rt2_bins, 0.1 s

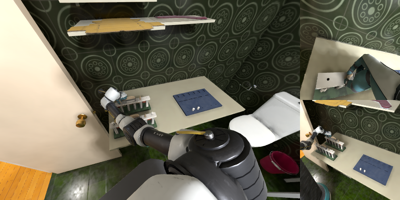R 668 -211 145, 11 8 -99, 63 -78 1, 5, tips 15 32 124, 16 59 126, 7 45 66, -10 42 59, -21 40 53. Base. Head -38 46. Camera 56 -52 764, 55 -43 -72, -62 -79 0

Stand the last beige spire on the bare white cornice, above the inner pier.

0 128 128 128 128 128 128 255 128 128 128 128 128 128 128 128 128 128 128 128 128 128 128 128 128 128 128 128
